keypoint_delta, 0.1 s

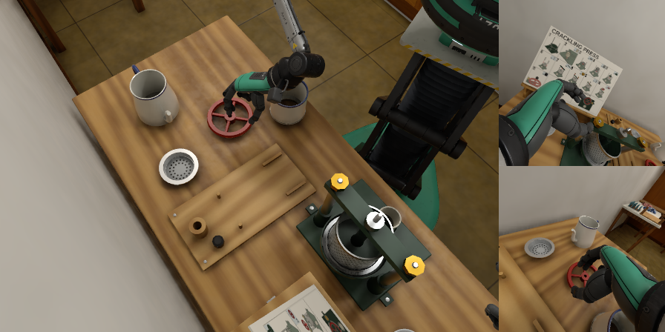R -43 801 515, -23 94 -24, -86 -8 50, 43, tips 15 18 124, 23 75 126, 7 76 125, -10 40 66, -22 40 59. L 351 595 72, -81 42 40, 44 0 90, 53, tips 14 -13 125, 23 -80 126, 6 -81 126, -10 -40 66, -21 -39 60. Base. Camera 917, -3 91 42, 100 3 0

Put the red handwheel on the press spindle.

R488536533483498492498503526t500500500i500500499m500500500r500500500l500500500 L500500500
